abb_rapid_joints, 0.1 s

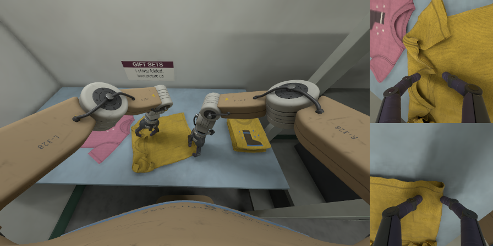R joints 81 -1 -115 69 -54 7 -39, 382 -37 21, -7 19 -98, -93 -36 0, 36, tips 0 -27 146, 0 26 146. L joints 83 -13 -135 38 -74 14 -105, 460 216 41, 1 39 -92, 32 -87 -37, 44, tips 0 31 146, 0 -30 147. Torso joints 557. Base. Head 0 52. Camera 95 0 619, 61 0 -79, 0 -100 0
T_ROB_R: MoveAbsJ [81.2,-0.6,-115.0,68.6,-54.3,7.2,-39.2], vmax, fine, tool0;
T_ROB_R: g_MoveTo 36.5;
T_ROB_R: Set_thumb [0.0,-26.9,146.1];
T_ROB_R: Set_index [0.0,26.2,146.4];
T_ROB_L: MoveAbsJ [82.5,-12.9,-135.3,38.3,-74.3,14.1,-105.2], vmax, fine, tool0;
T_ROB_L: g_MoveTo 43.9;
T_ROB_L: Set_thumb [0.0,30.5,146.3];
T_ROB_L: Set_index [0.0,-30.0,146.6];
Set_torso [557.2];
Set_base [0.0,0.0,0.0];
Set_head [0.1,52.0];

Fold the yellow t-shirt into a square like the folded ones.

T_ROB_R: MoveAbsJ [80.9,-0.7,-115.2,68.3,-54.0,7.1,-39.3], vmax, fine, tool0;
T_ROB_R: Set_thumb [0.0,-26.8,146.1];
T_ROB_R: Set_index [0.0,26.5,146.0];
T_ROB_L: MoveAbsJ [82.3,-12.7,-135.2,38.6,-74.1,13.7,-105.0], vmax, fine, tool0;
T_ROB_L: g_MoveTo 43.8;
T_ROB_L: Set_thumb [0.0,30.6,146.3];
T_ROB_L: Set_index [0.0,-29.7,147.3];
Set_base [0.0,-0.1,0.0];
